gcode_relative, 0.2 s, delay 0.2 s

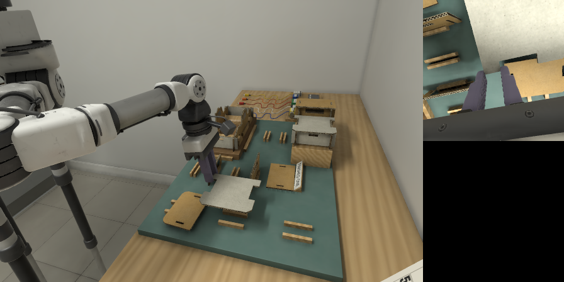R 651 -111 91, 16 -7 -99, -41 -91 0, 22. Base. Camera 642 -668 481, 3 88 -47, 100 -6 -7

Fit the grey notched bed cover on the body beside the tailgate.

G91 G1 X1.5 Y42.8 Z10.7 A0.0 B0.0 C0.0 S16.6
